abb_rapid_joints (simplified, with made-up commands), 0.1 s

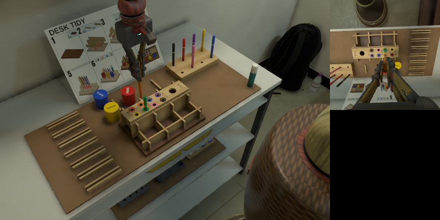R joints 3 16 31 89 0 44 19, 608 -25 1027, 0 0 -100, 36 93 0, 7. Torso joints 309. Base. Camera 182 521 1604, 35 -58 -74, -86 -51 -1
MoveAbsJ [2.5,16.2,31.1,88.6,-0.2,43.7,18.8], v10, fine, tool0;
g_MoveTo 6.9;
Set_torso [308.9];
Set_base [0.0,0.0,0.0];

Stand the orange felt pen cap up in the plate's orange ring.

MoveAbsJ [2.6,18.9,31.8,87.1,-0.1,42.3,19.0], v150, fine, tool0;
g_MoveTo 0.0;
Set_base [0.0,0.1,0.0];
